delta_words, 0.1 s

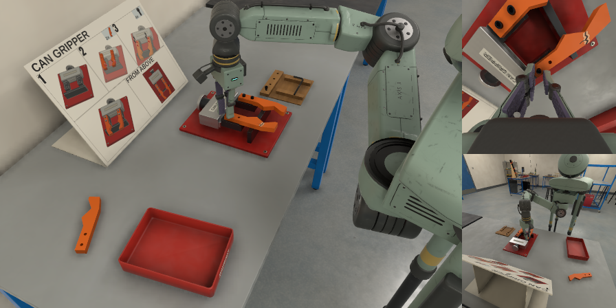R -20 627 789, 0 100 0, 44 0 -90, 15. Base. Camera 712, -1 71 70, 100 2 0

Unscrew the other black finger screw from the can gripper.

R down 4 close 8
